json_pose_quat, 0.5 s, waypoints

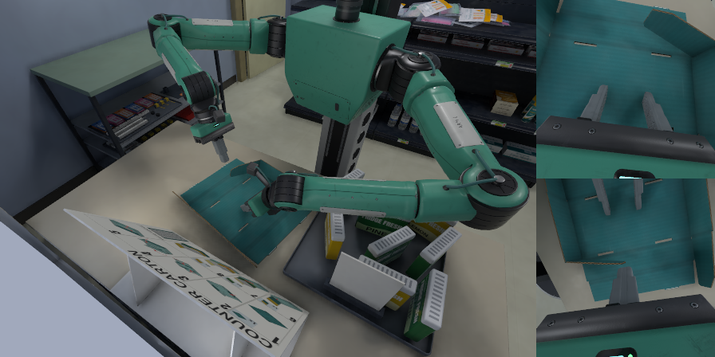R 531 -62 104, 2 35 -94, 100 -4 1, 0. L 547 69 18, -3 -67 -74, -100 5 0, 53. Base. Camera 875 440 617, -51 -48 -71, -68 73 -1
{"right": {"position": [0.531, -0.062, 0.104], "rotation": [0.119, -0.709, -0.683, -0.130], "gripper": 0.000}, "left": {"position": [0.547, 0.069, 0.018], "rotation": [0.258, 0.644, -0.677, 0.247], "gripper": 0.053}, "base": [0.000, 0.000, 0.000]}

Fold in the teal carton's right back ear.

{"right": {"position": [0.664, -0.078, 0.096], "rotation": [0.118, -0.709, -0.683, -0.130]}, "left": {"position": [0.544, 0.068, 0.008], "rotation": [0.256, 0.643, -0.680, 0.241], "gripper": 0.054}}
